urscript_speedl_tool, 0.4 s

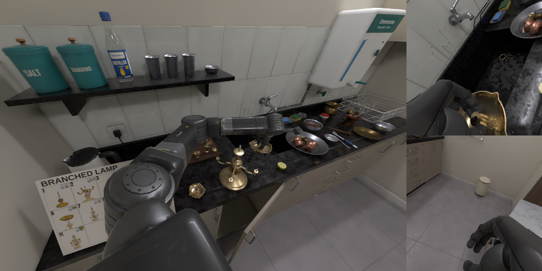R 486 445 -643, -10 94 32, 96 0 29, 19, tips 15 30 124, 23 64 125, 7 64 125, -10 40 66, -22 39 59. L 304 483 532, 0 100 0, -20 0 -98, 16, tips 15 -31 124, 24 -62 126, 6 -62 125, -10 -42 56, -22 -42 51. Base. Head 57 38. Camera 666, 0 62 79, 100 0 0

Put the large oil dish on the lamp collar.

speedl(in_tool([0.000, 0.000, 0.000, 0.00, 0.00, 0.00]), a=5) # right
rq_move(204) # right
set_thumb([0.000, 0.000, 0.000]) # right
set_index([0.000, 0.000, 0.000]) # right
set_middle([0.000, 0.000, 0.000]) # right
set_ring([0.000, 0.000, 0.000]) # right
set_little([0.000, 0.000, 0.000]) # right
speedl(in_tool([-0.141, 0.039, -0.162, 0.03, 0.00, 0.62]), a=5) # left
rq_move(253) # left
set_thumb([0.000, 0.000, 0.000]) # left
set_index([0.000, 0.000, 0.000]) # left
set_middle([0.000, 0.000, 0.000]) # left
set_ring([0.000, 0.000, 0.000]) # left
set_little([0.000, 0.000, 0.000]) # left
set_base([0.000, 0.000, 0.000])
set_head([0.00, 0.00])
